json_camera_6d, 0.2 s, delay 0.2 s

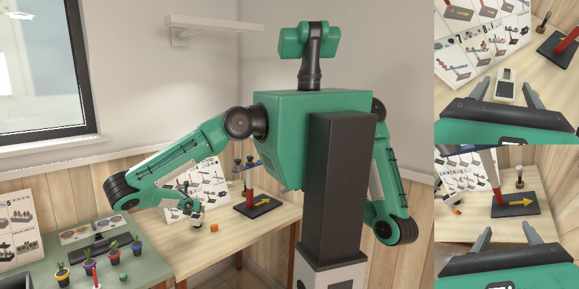R 356 225 1309, -52 49 70, 72 -20 67, 69. L -111 326 1305, 23 43 88, 96 6 -28, 74. Base. Camera 766, -3 -96 -26
{"right": {"position": [0.356, 0.225, 1.309], "rotation": [-0.464, -0.851, 0.247, 0.717, -0.198, 0.668], "gripper": 0.069}, "left": {"position": [-0.111, 0.326, 1.305], "rotation": [0.174, -0.902, 0.394, 0.958, 0.063, -0.279], "gripper": 0.074}, "base": [0.000, 0.000, 0.000]}

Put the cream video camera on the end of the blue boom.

{"right": {"position": [0.356, 0.225, 1.308], "rotation": [-0.463, -0.851, 0.247, 0.717, -0.196, 0.668], "gripper": 0.069}, "left": {"position": [-0.107, 0.352, 1.325], "rotation": [0.174, -0.902, 0.395, 0.958, 0.063, -0.278], "gripper": 0.074}, "base": [0.000, 0.000, 0.000]}
